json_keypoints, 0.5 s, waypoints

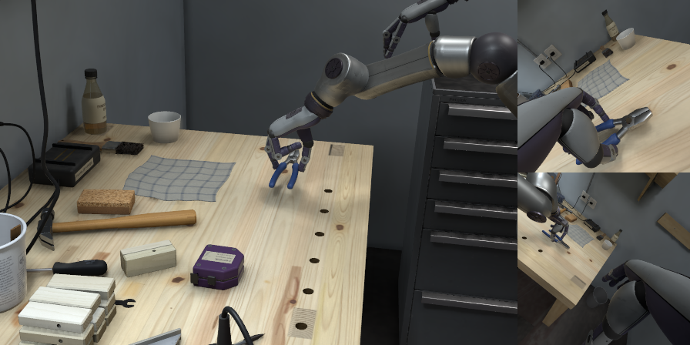R 443 -139 1149, 0 0 -100, 98 17 0, 106, tips 16 -12 136, 28 115 137, 5 116 138, -18 116 134. L 675 202 955, -3 -2 -100, -98 -17 3, 18, tips 17 -21 137, 25 -78 138, 6 -32 78, -11 -28 70. Camera 372 1565 1563, 24 -88 -41, -96 -27 2
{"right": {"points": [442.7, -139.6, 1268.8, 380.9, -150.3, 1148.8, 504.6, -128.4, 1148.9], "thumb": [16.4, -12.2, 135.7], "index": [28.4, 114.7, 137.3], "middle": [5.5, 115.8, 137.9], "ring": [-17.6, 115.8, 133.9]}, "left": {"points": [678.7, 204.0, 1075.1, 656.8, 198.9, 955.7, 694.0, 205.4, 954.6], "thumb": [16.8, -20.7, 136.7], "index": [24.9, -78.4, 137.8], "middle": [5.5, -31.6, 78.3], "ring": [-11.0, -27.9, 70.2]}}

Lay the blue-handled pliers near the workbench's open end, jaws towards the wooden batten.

{"right": {"points": [442.8, -139.8, 1268.8, 381.0, -150.3, 1148.7, 504.7, -128.5, 1148.9]}, "left": {"points": [683.3, 147.2, 1066.6, 673.1, 141.9, 946.6, 692.5, 153.0, 946.6], "thumb": [19.9, -39.8, 132.7], "index": [23.0, -59.9, 132.8], "middle": [5.5, -31.6, 78.1], "ring": [-10.9, -28.0, 69.8]}}
